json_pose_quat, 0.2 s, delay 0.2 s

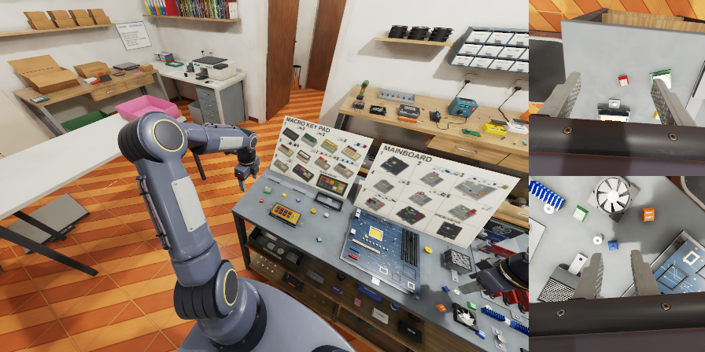R 456 -417 96, -1 1 -100, -63 78 1, 30. L 456 362 124, 0 0 -100, 100 -1 0, 78. Base. Camera 43 41 695, 60 35 -72, 50 -86 0
{"right": {"position": [0.456, -0.417, 0.096], "rotation": [0.001, 0.335, -0.942, -0.005], "gripper": 0.030}, "left": {"position": [0.456, 0.362, 0.124], "rotation": [0.000, 0.710, 0.704, 0.000], "gripper": 0.078}, "base": [0.000, 0.000, 0.000]}

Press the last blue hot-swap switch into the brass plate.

{"right": {"position": [0.469, -0.412, 0.058], "rotation": [-0.003, 0.361, -0.932, -0.001], "gripper": 0.009}, "left": {"position": [0.459, 0.439, 0.136], "rotation": [-0.001, 0.710, 0.704, 0.001]}}
